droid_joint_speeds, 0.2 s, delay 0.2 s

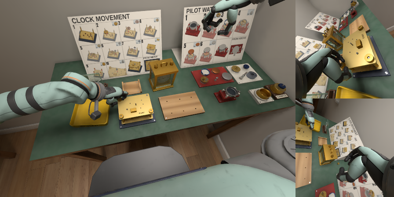R joints 59 89 -28 105 137 -91 20, 452 -316 306, -8 0 -100, 73 68 -5, 12, tips 14 22 90, 14 56 92, 6 36 62. L joints 61 52 -63 128 74 -70 48, 380 44 85, 1 0 -100, -50 87 0, 8, tips 14 -28 88, 14 -60 93, 5 -37 62. Torso joints 271. Base. Head -12 53. Camera 114 -17 533, 50 -12 -86, -21 -98 2

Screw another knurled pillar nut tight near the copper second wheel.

[0.01, 0.00, 0.00, 0.02, 0.00, 0.00, 0.02, 0.85, 0.000, 0.000, 0.000, 0.000, 0.000, 0.000, 0.000, 0.000, 0.000, 0.03, -0.03, 0.01, -0.12, 0.05, 0.04, -0.10, 0.85, 0.000, 0.000, 0.000, 0.000, 0.000, 0.000, 0.000, 0.000, 0.000, 0.000, 0.000, 0.000, 0.00, 0.00, 0.00]
